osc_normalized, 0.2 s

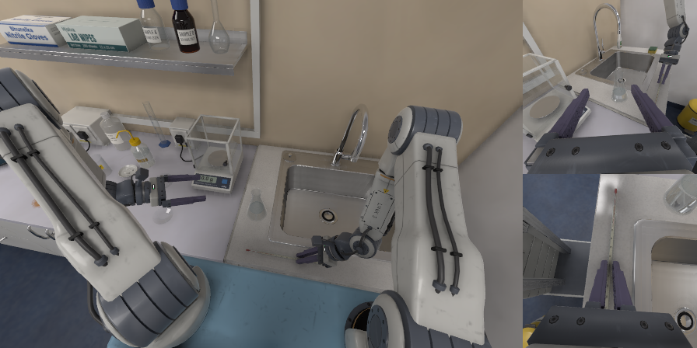R 502 -72 17, 0 57 -82, 100 1 0, 9. L 594 281 213, 50 -81 -31, -85 -53 0, 80. Camera 237 14 731, 65 12 -75, 18 -98 0

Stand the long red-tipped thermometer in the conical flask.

[0.001, -0.003, 0.046, 0.000, 0.000, 0.000, 1.00, 0.000, 0.000, 0.000, 0.000, 0.000, 0.000, -1.00]
